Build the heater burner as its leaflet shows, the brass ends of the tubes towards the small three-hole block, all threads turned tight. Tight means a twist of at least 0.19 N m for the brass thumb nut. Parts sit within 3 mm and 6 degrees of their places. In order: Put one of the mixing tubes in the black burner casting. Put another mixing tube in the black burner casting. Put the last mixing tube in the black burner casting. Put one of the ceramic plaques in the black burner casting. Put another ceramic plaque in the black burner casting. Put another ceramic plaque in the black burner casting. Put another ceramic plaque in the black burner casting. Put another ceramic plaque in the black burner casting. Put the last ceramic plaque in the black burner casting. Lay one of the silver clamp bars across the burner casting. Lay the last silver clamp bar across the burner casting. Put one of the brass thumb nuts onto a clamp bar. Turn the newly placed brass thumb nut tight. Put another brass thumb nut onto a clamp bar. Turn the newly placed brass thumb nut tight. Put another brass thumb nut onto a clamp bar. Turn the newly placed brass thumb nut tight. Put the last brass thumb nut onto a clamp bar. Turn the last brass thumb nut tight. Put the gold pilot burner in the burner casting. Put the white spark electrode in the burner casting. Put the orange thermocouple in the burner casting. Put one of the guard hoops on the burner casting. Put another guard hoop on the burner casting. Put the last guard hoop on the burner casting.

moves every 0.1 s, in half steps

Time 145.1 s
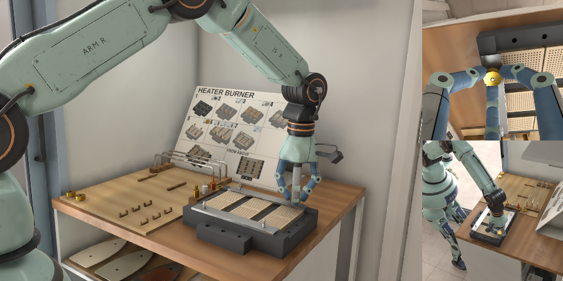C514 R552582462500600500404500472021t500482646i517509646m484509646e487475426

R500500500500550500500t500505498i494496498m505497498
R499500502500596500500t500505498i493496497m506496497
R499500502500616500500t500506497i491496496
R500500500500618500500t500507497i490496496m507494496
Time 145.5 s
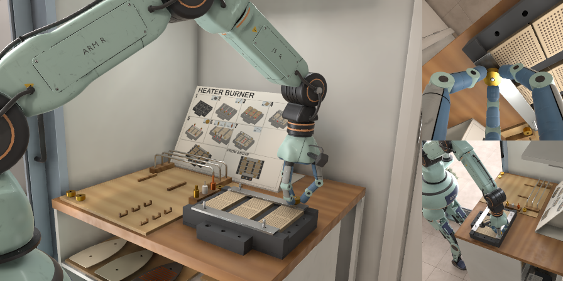C514 R552582462500600500405500531020t500482646i516508646m485509646e486475426

R500500500500618500500t500508497i489495495m508494496
R500500500499620502500i489495495
R500500503499622502500t500508496m508494495
R502500501500618500500
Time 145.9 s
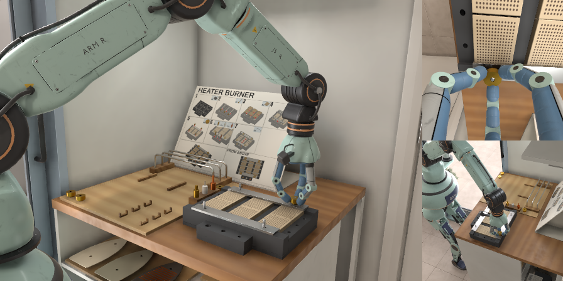C514 R552582462500600500465500594019t500483646i516508646m485509646e487475426

R500500500500618500500
R500500500500620500500
R500500500500618500500
R500500500500620500500
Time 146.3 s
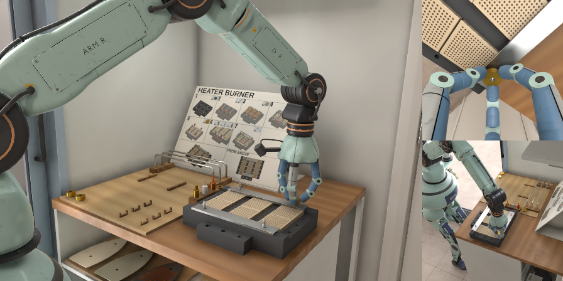C514 R552582462500600500551500586019t500483646i516509646m485509645e486475426

R500500500500618500500
R500500500500620500500
R500500500500620500500
R500500500500620500500t500508497m508493496
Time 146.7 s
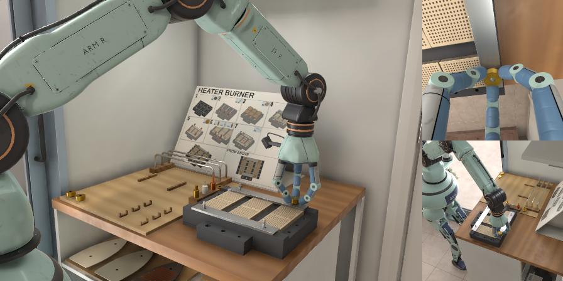C514 R552582462500600500599500515019t500483646i516509646m485509645e486475426

R500500500500620500500
R500500500500620500500
R500500500500618500500
R500500500500618500500
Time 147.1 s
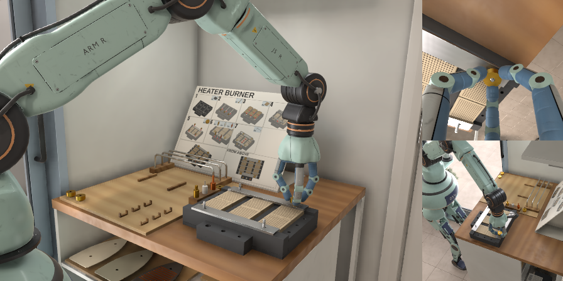C514 R552582462500600500573500431019t500483646i515509646m484509646e487475426

R500500500500618500500
R500500500500620500500
R500500500500618500500
R500500500500620500500t500506498i492495497m506494497
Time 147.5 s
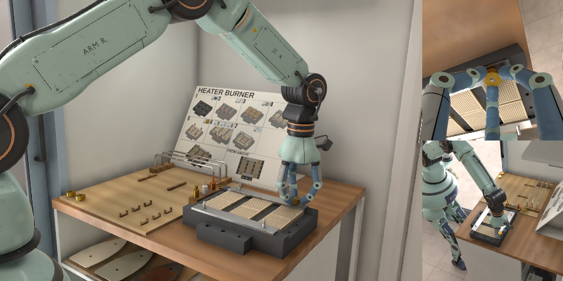C514 R552582462500600500492500400019t500483646i515509646m484509646e487475426

R499500502500618500500t500502499i497498499m502498499
R499500502500604500500t500499500i501501500m499501500
R499500502500520500500t500497500i503502500m497502500
R500502500500432500500t500497500
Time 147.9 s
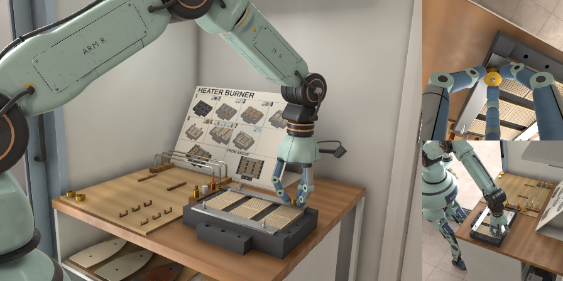C514 R552582462500600500438500421023t500481646i517510647m483510646e486475426

R500502500500388500500m497501500
R500500500500380500500t500498500m499500500
R500498500500382500500t500498500i501501500
R500500500500382500500
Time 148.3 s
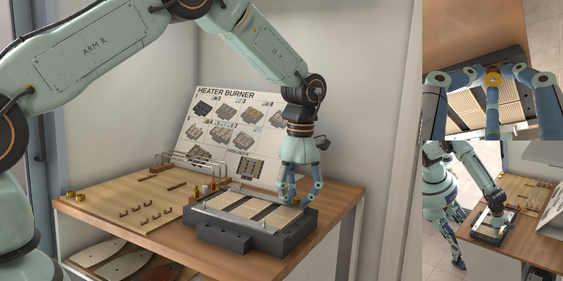C514 R552582463500600500519500402028t500478646i519511647m481511646e487475426

R500500500500380500500m499501501
R500500500500380500500t500499500i501500500
R500500500502380501500
R500500500502380501500
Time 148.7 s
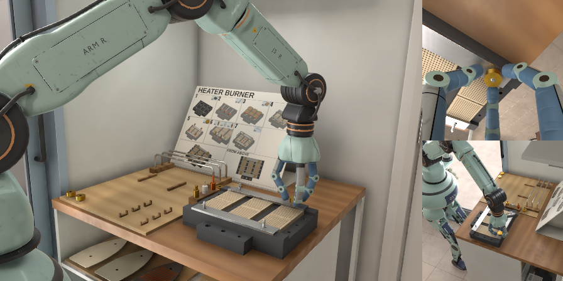C514 R552582463500600500589500454030t500477646i520511647m480512647e487475426

R501500498500382500500
R500500500500382500500
R500500500500380500500
R500500500500382500500
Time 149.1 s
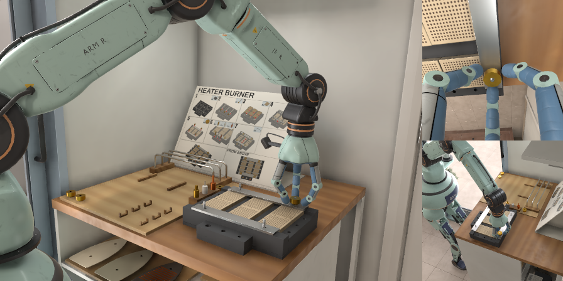C514 R552582462500600500591500540030t500477646i520511647m480512647e487475426

R500500500500380500500
R500500500500382500500
R500500500500382500500
R500500500500382500500
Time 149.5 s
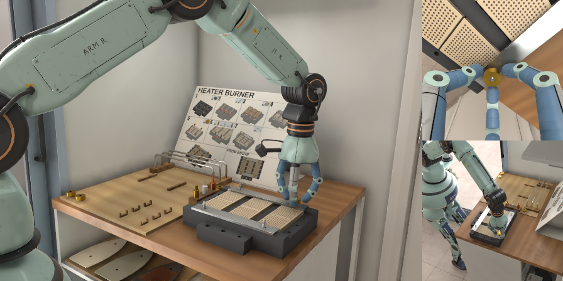C514 R552582462500600500525500597030t500477646i520511647m480512647e487475426

R500500500500380500500
R500500500500380500500
R500500500500382500500
R500500500501382498500
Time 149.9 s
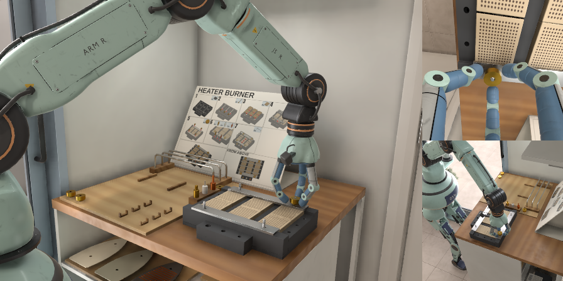C514 R552582462500600500440500580030t500477646i520511647m480512647e487475426

R500500500501382498500
R500500500500382500500t500505500i495497500m505497500
R500500500500380500500
R500500500500388500500m505497500
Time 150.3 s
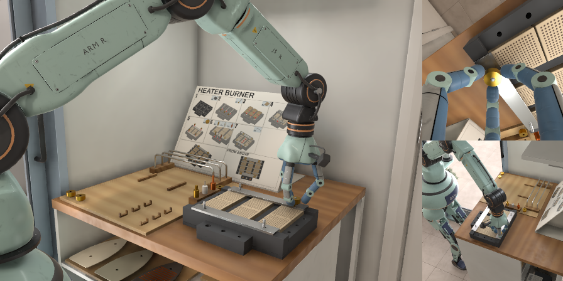C514 R552582462500600500400500503024t500480646i517510647m483510647e487475426

R500500500500430500500t500501500i499499499m502499499
Rt500503498i495496497m505497497
Rt500506497i491494495m509495495
Ri492495496m507496496
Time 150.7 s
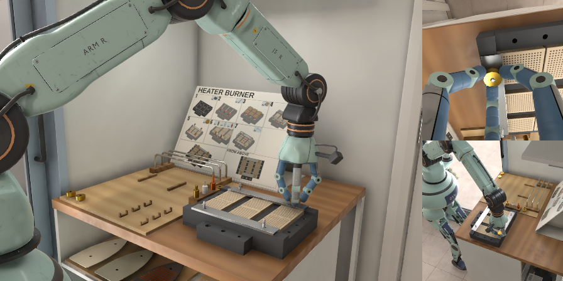C514 R552582462500600500404500473020t500482646i516509646m485509646e487475426

R500498500501508498500t500505498m507497497
R500498500500550500500i493496497
R500498500500594500500
R500500500500614500500i492497497m507496497
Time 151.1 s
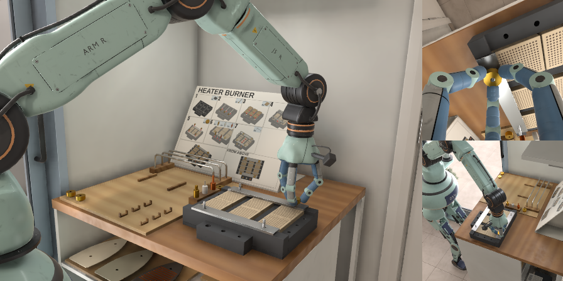C514 R552582462500600500400500508020t500482646i516508646m485509646e486475426

R499500502500620500500t500506498i490497496m508494496
R500498500500620500500t500507497i489496495
R500498500499620502500i488496495m509494495
R500500500499620502500
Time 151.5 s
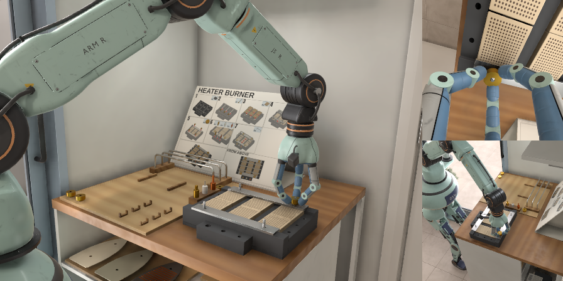C514 R552582462500600500444500583019t500482646i516508646m485509646e486475426

R500500500500620500500m509494495
R500498500500620500500
R500498500500620500500
R500498500500620500500
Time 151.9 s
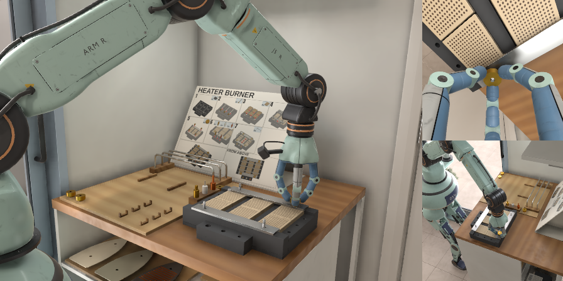C514 R552582462500600500531500595019t500482646i516508646m485509646e487475426

R500498500500618500500
R500498500500618500500
R500498500500620500500
R500498500500620500500
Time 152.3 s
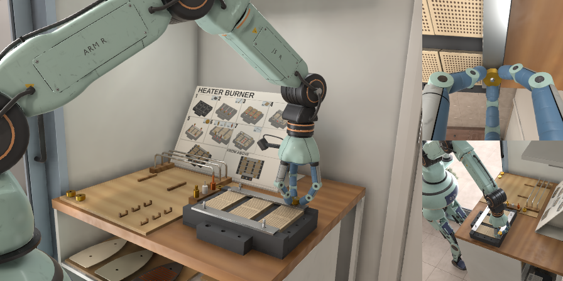C514 R552582462500600500594500535019t500482646i515508646m485509646e487475426

R500498500500618500500
R500498500500620500500i489497495m509494495
R500498500500618500500
R500498500500620500500
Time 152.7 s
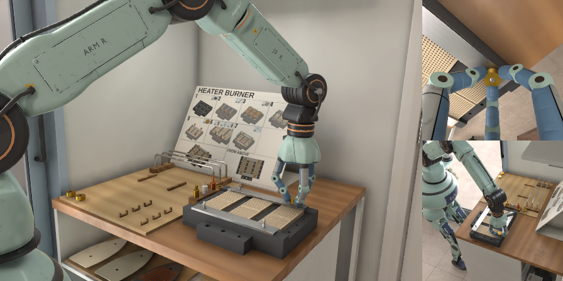C514 R552582462500600500586500450019t500482646i515509646m484509646e487475426

R500498500500620500500
R500498500500620500500
R500498500500618500500
R500498500500620500500
